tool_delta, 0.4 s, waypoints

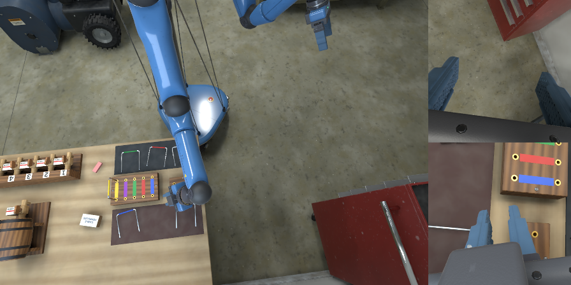R -176 872 90, -60 80 0, -32 -23 92, 24. L 416 613 641, 48 77 -42, -42 -21 -88, 94. Base. Camera 964, 0 94 35, 100 0 0

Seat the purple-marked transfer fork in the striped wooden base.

R450461498511471539500 L500500500 B500500500
